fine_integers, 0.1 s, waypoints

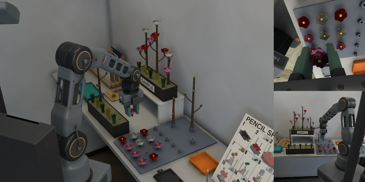R 424 -90 980, 0 -1 -100, 80 -60 0, 29. Camera -777 -683 1816, 79 37 -48, 41 -91 -3
42446,-8969,98007,28011,14092,-44,2904

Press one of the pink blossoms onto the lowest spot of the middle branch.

46208,-1704,104592,28094,13957,-36,2597
